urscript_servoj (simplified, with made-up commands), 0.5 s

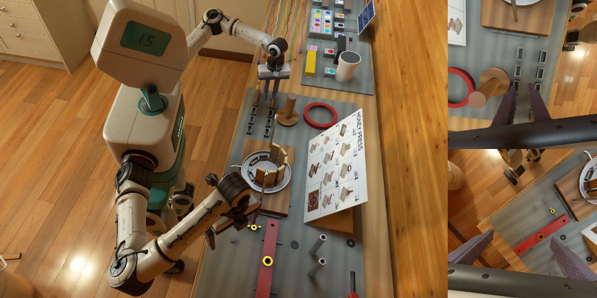R joints 136 69 -103 107 115 -113 93, 360 -360 319, 0 0 -100, 79 61 0, 128. L joints 121 55 -118 92 -73 88 -49, 481 339 189, 0 0 -100, -99 -15 0, 27. Torso joints 398. Base. Camera 365 -685 1178, -5 58 -81, 100 9 0
right: servoj([2.3677, 1.2092, -1.8013, 1.8656, 2.0019, -1.9802, 1.6282])
right: rq_move(0)
left: servoj([2.1084, 0.9639, -2.0523, 1.6129, -1.2721, 1.5356, -0.8517])
left: rq_move(202)
set_torso([0.398])
set_base([0.000, 0.000, 0.0000])

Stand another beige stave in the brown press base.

left: servoj([2.0245, 1.0206, -2.0314, 1.3362, -1.3313, 1.5668, -1.4164])
set_base([0.000, 0.000, 0.0001])
